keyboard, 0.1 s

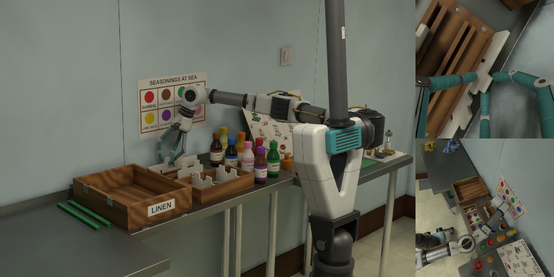R -160 668 2077, -38 93 4, -64 -29 71, 27, tips 0 -20 199, 17 10 199, -17 10 199. Base. Camera 1555, 0 27 96, 100 -1 0

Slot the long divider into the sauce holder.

> x10 thumb 0 3 1 index -3 -2 0 middle 3 -2 0
